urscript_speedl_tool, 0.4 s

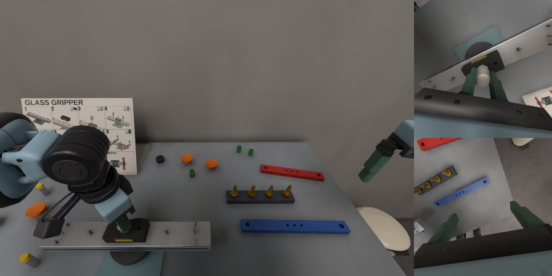R 384 270 215, -1 100 0, 98 1 -21, 110. L -197 388 191, 0 100 -1, -78 0 63, 26. Base. Camera 533, 0 61 79, 100 0 0

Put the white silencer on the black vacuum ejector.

speedl(in_tool([0.000, 0.000, 0.000, 0.00, 0.00, 0.00]), a=5) # right
rq_move(0) # right
speedl(in_tool([0.001, 0.000, 0.001, 0.00, 0.00, 1.01]), a=5) # left
rq_move(253) # left
set_base([0.000, 0.000, 0.000])
